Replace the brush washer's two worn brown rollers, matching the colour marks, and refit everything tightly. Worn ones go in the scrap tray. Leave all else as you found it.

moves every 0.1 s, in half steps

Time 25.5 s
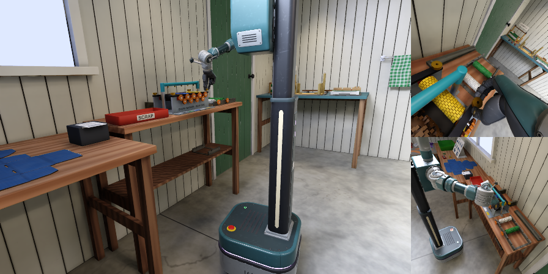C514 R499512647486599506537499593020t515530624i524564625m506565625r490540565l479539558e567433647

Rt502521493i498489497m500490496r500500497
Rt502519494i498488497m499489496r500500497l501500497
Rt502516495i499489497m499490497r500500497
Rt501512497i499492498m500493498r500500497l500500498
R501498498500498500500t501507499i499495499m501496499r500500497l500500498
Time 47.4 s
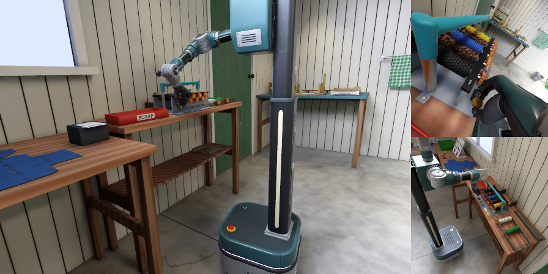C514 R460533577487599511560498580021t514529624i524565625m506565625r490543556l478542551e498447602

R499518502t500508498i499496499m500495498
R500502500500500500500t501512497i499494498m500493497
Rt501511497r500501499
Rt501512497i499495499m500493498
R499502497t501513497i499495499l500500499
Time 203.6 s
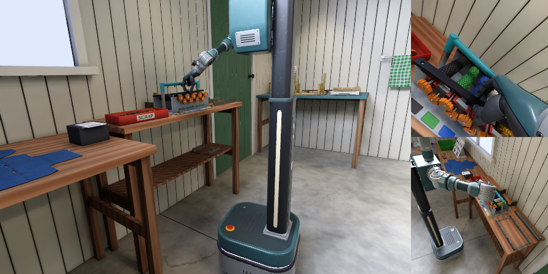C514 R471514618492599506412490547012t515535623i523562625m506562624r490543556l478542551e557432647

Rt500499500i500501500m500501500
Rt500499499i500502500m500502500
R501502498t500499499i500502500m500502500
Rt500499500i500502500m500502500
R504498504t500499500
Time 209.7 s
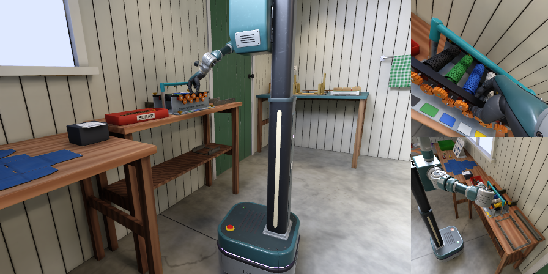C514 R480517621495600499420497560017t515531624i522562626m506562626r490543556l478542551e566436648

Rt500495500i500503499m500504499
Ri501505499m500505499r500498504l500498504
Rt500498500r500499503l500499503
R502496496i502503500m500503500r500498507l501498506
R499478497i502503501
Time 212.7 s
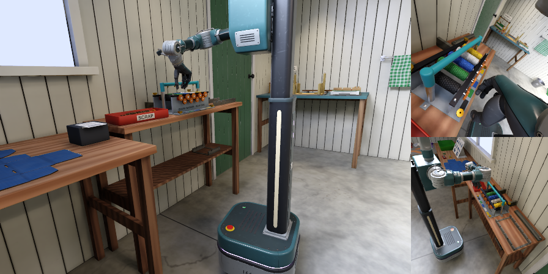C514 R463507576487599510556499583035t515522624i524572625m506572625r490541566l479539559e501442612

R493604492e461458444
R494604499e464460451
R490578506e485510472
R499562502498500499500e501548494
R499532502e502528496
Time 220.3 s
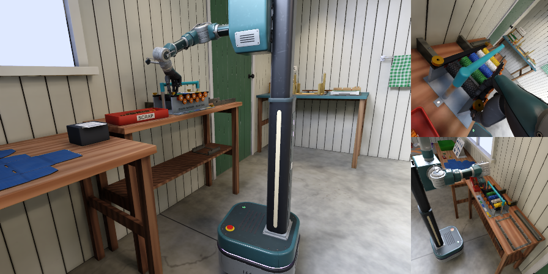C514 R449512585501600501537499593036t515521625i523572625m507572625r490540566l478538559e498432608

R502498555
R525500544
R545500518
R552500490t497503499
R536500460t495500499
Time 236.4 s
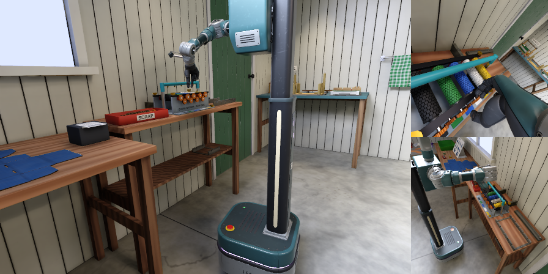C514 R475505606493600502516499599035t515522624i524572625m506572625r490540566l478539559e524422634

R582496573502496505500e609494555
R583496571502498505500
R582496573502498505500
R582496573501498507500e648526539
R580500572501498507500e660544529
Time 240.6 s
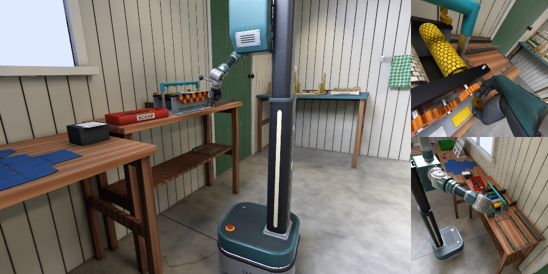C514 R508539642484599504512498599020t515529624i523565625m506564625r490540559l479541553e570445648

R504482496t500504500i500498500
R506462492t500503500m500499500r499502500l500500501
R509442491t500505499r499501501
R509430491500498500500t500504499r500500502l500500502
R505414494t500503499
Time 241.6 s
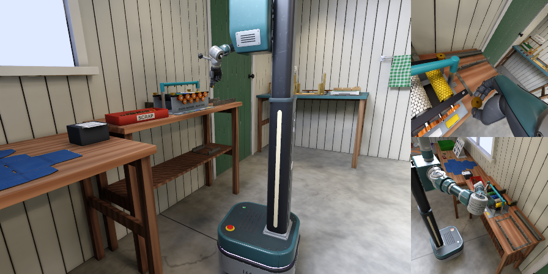C514 R508506641484599504517499599022t515528625i524566626m506565625r490541562l478539556e583434647

R452492528500530500500m500496499r500500497l501501498e435494505
R456502525501528498500t501507498e442500504
R472514515500520500500t500504499m500497499l500501498e459506502
R488522505502510501500i499497499l500500499e473504500
R498516499t500503500m500499500r500500501l500500501e493504501
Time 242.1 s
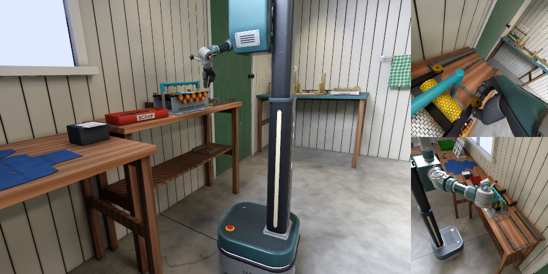C514 R499508647485599507537499593021t515528624i524565625m506564625r490541559l478541554e569434648

R501506498i500498500
R501500498500500500500t501504499r500500502
R501498498l500499501
Rt500503499
R501502498496500496500r500500501l501499501
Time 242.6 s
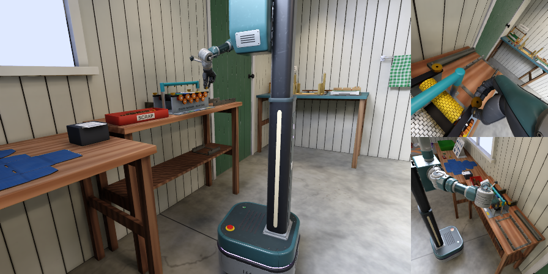C514 R499509647485599507537499593022t515528624i524565626m506564625r490541561l478540556e569434648

R501506498493500492500t500502500r500500502l501500501
R501508498495500493500
R501508498498500495500l500500501
R502510496i500499500
R502510496l500500501
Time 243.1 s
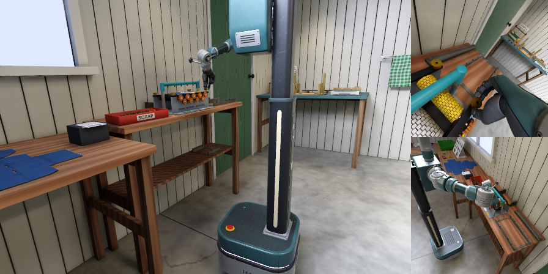C514 R499511647490599503537500593022t515528625i524565626m506564625r490541563l479539557e567434648

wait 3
Rt500501500m500499500
Rt499500500i500499500m500499500
Rt500499500i500501500m500501500
Rt500498500i500502500m500502500
Rt500498500i500503500m500503500
Rt500497500i500504500m500504500
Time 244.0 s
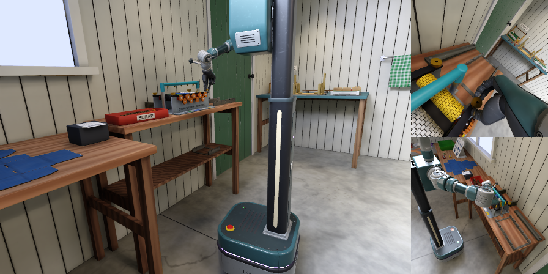C514 R499512647490599503537500593027t514525625i524568626m506566625r490541563l479539558e567435648

Rt501495500i500506500m500506500r500500501l500500501
Rt501496500i500504500r500500502
Rl500500501
Rt500500499r500499501l500500501
Rr500499501
hold
R499500497499500497500
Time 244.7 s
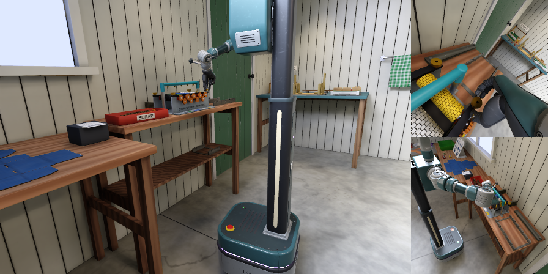C514 R499512647490599503537500593035t515522624i524572626m506572626r490540566l478539559e567435648

R497500496498500490500
R496498498496500485500
R496498498495500484500
R492498512497500487500
R486498536
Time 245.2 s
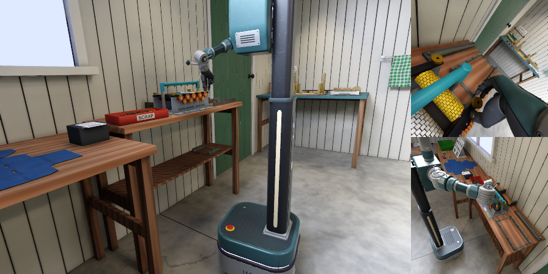C514 R499512648501600500537499593035t515522624i524572626m506572626r490540566l478539559e562434648

R494498551
R515500550
R536500531
R550500503500500500500t498504500
R545500473t495503500
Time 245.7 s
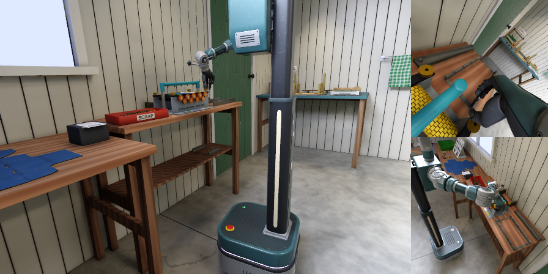C514 R502512658501600500537499593033t520524624i524572626m506572626r490540566l478539559e568434648

R525500450t493499501
R493502447t494496501
R463502461500500500500t497494501e456496498
R452502489t500494501
R456498520t504495501
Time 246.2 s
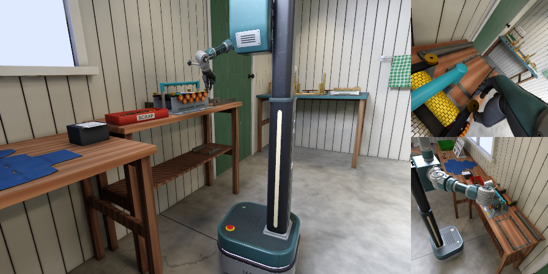C514 R500512649502600500537499593037t508520625i524572626m506572626r490540566l478539559e563434648

R480498539t506500500
R511500544t506504500
R539500529t503505499
R552500504t500506499
R545500473t496505499
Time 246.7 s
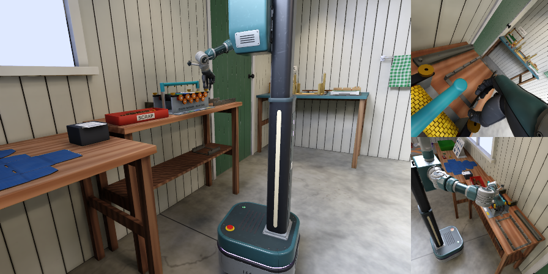C514 R502512658501600500538499593034t522523624i524572626m506572626r490540566l478539559e568434648

R523500449t493500500
R491500446t494496500
R462500460t496493501
R452500489t499493501
R456500520t504495501
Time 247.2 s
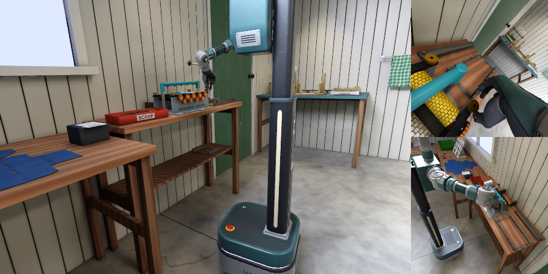C514 R500512649502600500537499593037t509520624i524572626m506572626r490540566l478539559e563435648

R482500540t506499501
R511500544t506503500e524492501
R526498533t504505500
R520498514t500507499
Rt497506499
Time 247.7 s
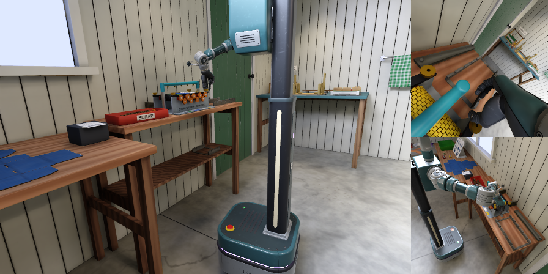C514 R500513658501600500537500593037t519520625i524572626m506572626r490540566l478539559e566434648

hold
Rt497502500
Rt497501500
Rt497500500
Rt497499500
Rt496498500
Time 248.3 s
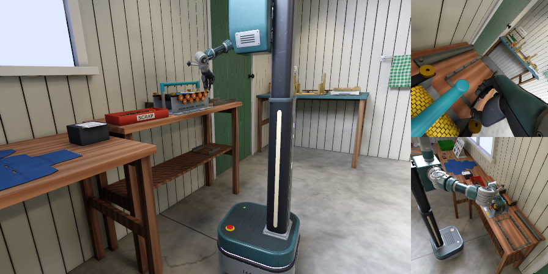C514 R500513658501600500537499593033t516524624i524572626m506572626r490540566l478539559e566434648

hold
Rt496497500
R503498495
Rt497496501
R513498491
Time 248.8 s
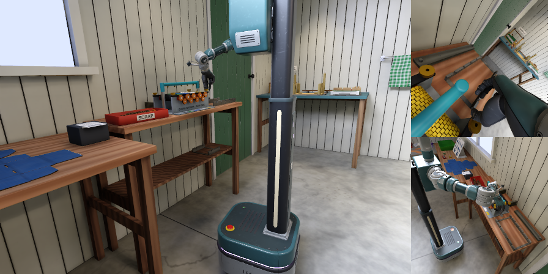C514 R500513658501600500537499593032t516525624i524572626m506572626r490540566l478539559e566434648

R532498485t496495501
R538498470t496493500
R523500454
R495500453t498492500
R468500461
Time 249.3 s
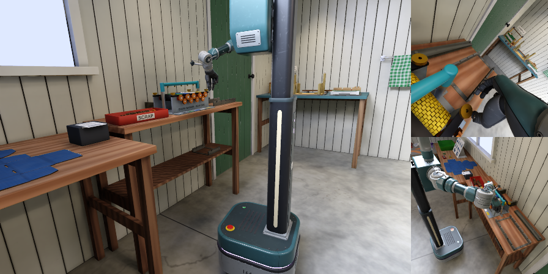C514 R506513651501600500537499593038t512519624i524572626m506572626r490540566l478539559e569434648

R458500486t502501500
R459500511t503503500
R476498530t503504500
R497498541
R521498538t502505500
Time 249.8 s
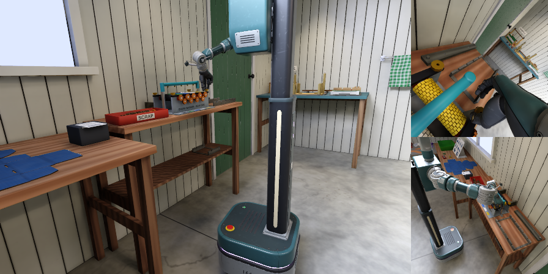C514 R497513654502600500537500593039t516518625i524572626m506572626r490540566l478539559e562434648

R542500523t500506500
R548500498t498506500
R544500471t495503500
R519500454t494499500
R492500449t495496500e477498497
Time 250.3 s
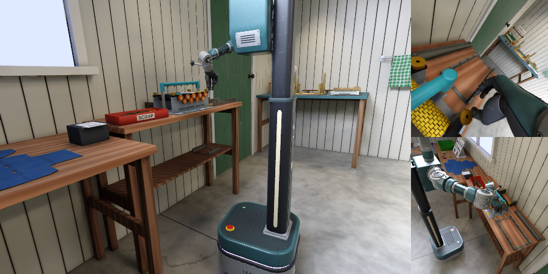C514 R506513653501600500538499593029t515528624i524572626m506572626r490540566l478539559e570435648

R478500455t497494500e464498500
R481500466t500493500e475498501
R483500480t502495500e479500496
R477498493t502498500
R476498499500476500500
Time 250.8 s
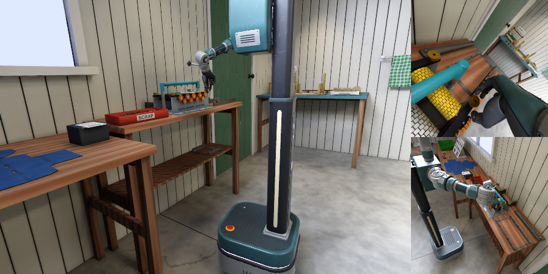C514 R501513647502600500537499593036t513521624i524572626m506572626r490540566l478539559e562434648

R487498498500436500500t502501501
R499498497497408501500
R504496496499400502500t501501500
R503496495499398502500
R503498495500398500500
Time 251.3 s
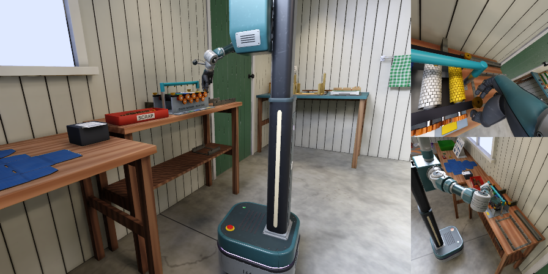C514 R499513647502600500466501594035t515522624i524572626m506572626r490540566l478539559e580434648

R502498496499400502500
R502498496499402502500
R503498499501424503500
R500498500501460503500
hold
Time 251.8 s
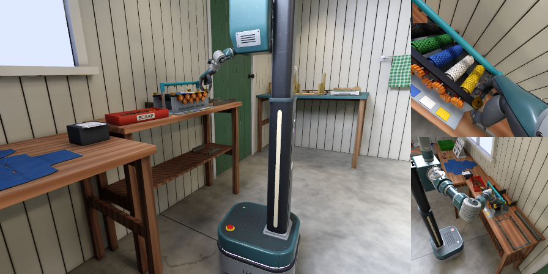C514 R499513647502600501414501550035t515522624i524572626m506572626r490540566l478539559e597435644

R499498497
Rt500505500i500492500m500494500
Rt500511500i500487500m500488500
Rt500511500i499492499m500489500
Rt500501500m500499499
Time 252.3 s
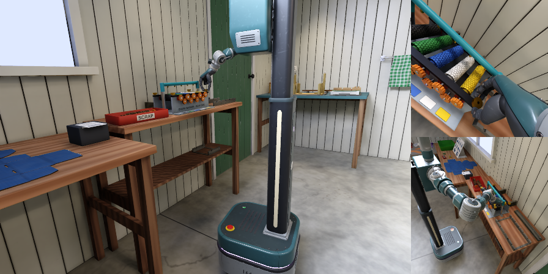C514 R499513647502600500413501550021t515528625i524564626m506566626r490540566l478539559e597435644

Rt501511496i498493497m500494496r500500499l501500499
Rt502525490i498486495m499487493r500500497l501500497
Rt503525490m499486494
Rt502523492r500500497l501500497
Ri498487496r500500497
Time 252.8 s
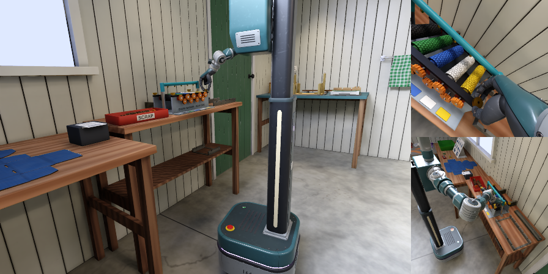C514 R499513647502600500413501550018t516530624i524562625m505565625r491540563l479539556e597435644

Rl500500498
Rr500500497l500500498
hold
Rr499501497l500501498
R502498496500522500500
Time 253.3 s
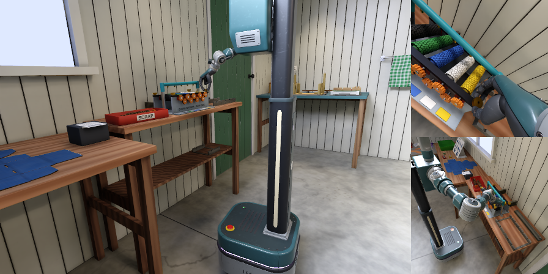C514 R499513647502600500413501550018t515530624i525561625m505565625r491540559l479540553e597435644

R502500496500560500500
R502500496501590498500t502524491i497487496m500486495r500501499l500501499
R501500498501602498500
R501500498503604499500t502528489i497485495m500484494r500501499l500501499
R501500498503604499500t503531486i497483493m500483492r500501499
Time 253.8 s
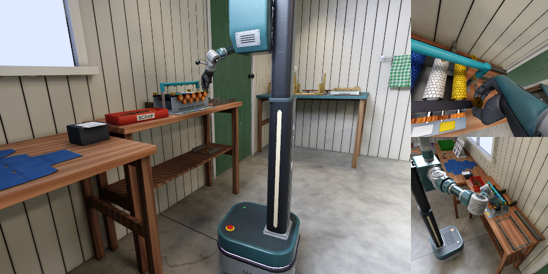C514 R499513647501600500468500595018t515530624i524561625m505564625r490541557l478542551e581436648

R502500496501582498500t503533485m500482491
R502500496501542498500r500502499
R504500497500512500500m500482492
hold
hold
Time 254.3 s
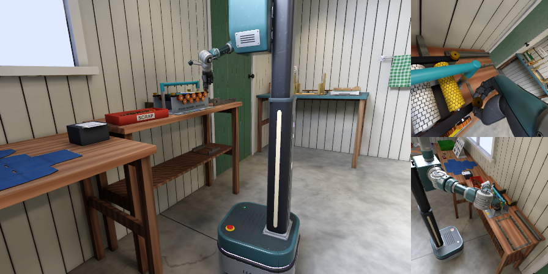C514 R499513647501600500505500600017t514531624i526561625m506564625r490543556l478542551e570437648

R503500499500540500500
R503500499500580500500
R503500499501600498500
R503500499501602498500
R504502497501602498500t507529488i495485495m500484493e436500490
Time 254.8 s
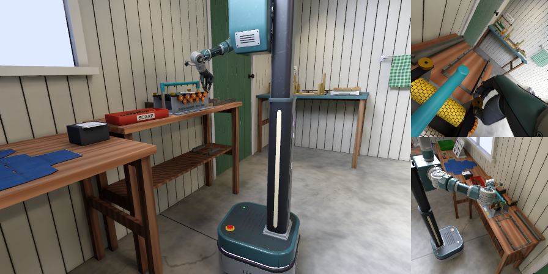C514 R498513647501600500563499578016t512531623i526560625m506564625r490543556l478542551e558440647

R504500496501594498500t509532486i495484494m500482492
R504500496500562500500
R504500496500526500500i496483493m499481491e479476496
Rt512532485
hold
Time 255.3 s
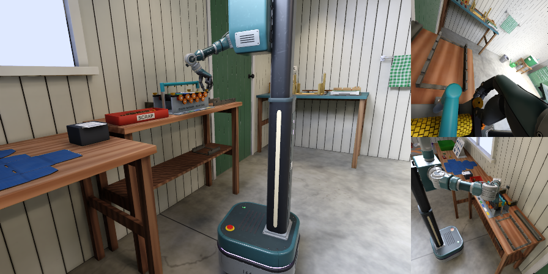C514 R498513647502600501590498543016t510531623i526560625m507565626r490543556l478542551e550436646

hold
Rt510525490i496488495m498485493
Rt504509498i498496499m499495498
Rt500499500i500501500m500501500
Ri500502500m501502500
Rt500499500i500502500m501502500
Rt500499500i500501500m501503500
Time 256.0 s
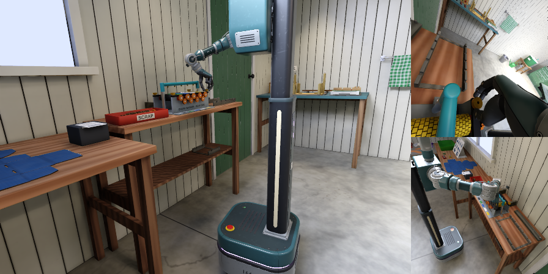C514 R499513647502600500591498542022t510528623i526563625m507566625r490543556l478542551e550436646

Rt501496500i500506500m500505500r500499501l500499501
Rt504493501i498510500m499506500r500499502l500500503
Rm499503500r500498506l501498505
Rt503497501i498504500r500499504l500499503
R502496496t502500500i499500500r500499507l501498505
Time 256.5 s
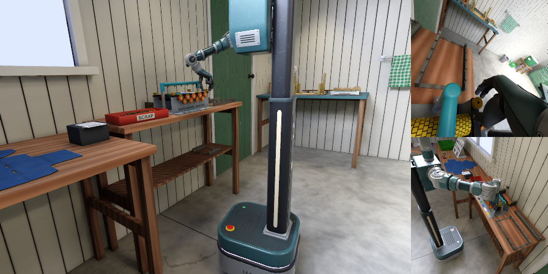C514 R499513647502600500590498543037t513521624i524573626m506572626r490541561l478540555e550436646

R500478496499494502500r500499505
R502458492499488502500t501498500i500502500m500502500r500499503e513474502
R510436476499480502500t500492500i500508500m500508500r500500501l500500501e519454503
R521428454500476500500t500487500i500513500m500513500e520446501
R528424436500472500500t500484500i500516500m500516500r500500501e525440499
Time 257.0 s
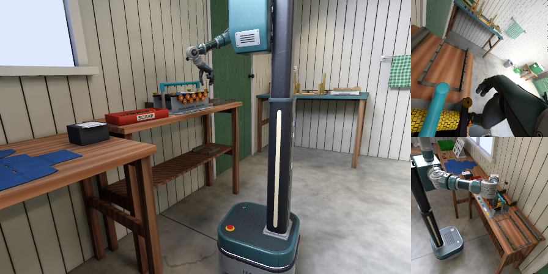C514 R501502642501600500584500554051t515514624i524580626m506580626r490540565l479539559e553428646

R532428429500472500500t500483500i500517500m500517500e518446496
R533430427500472500500t500485500i500514500m500514500e521450495
R533430427499472497500e513446491
R533432427499472497500e512448490
R529434429500474500500e508438484
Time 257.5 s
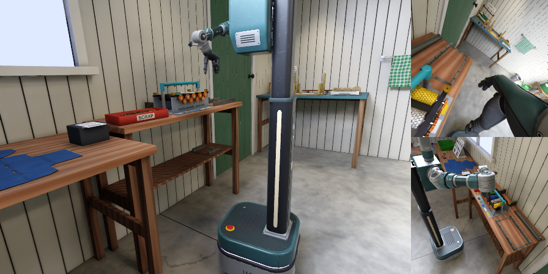C514 R509484625501600500568499573090t515494624i524599626m507599626r490540566l479539559e558413644

R523448445500480500500e507450486
R517464462498486499500e505470489
R508482479
hold
R500498496500500500500
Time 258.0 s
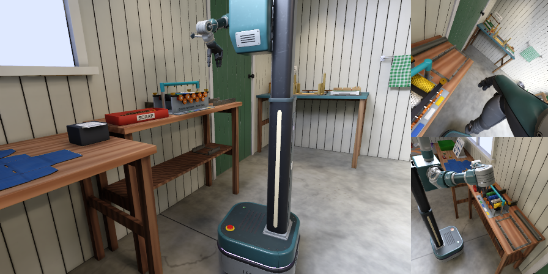C514 R513476616501600500560500580090t515494624i524600626m507599626r490540566l479539559e558406642

hold
hold
hold
R501500498
hold
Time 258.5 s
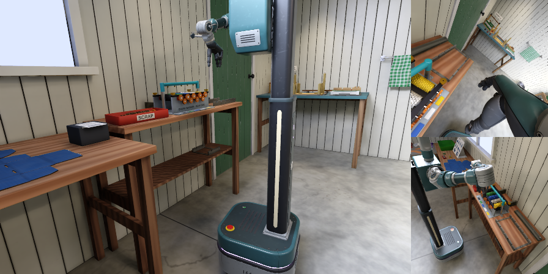C514 R513476616501600500560500580090t515494624i524600626m507599626r490540566l479539559e558406642

hold
hold
hold
hold
hold
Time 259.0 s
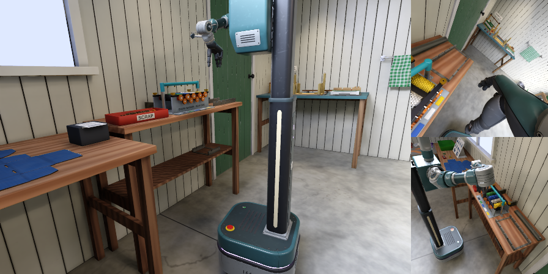C514 R513476616501600500560500580090t515494624i524600626m507599626r490540566l479539559e558406642

done
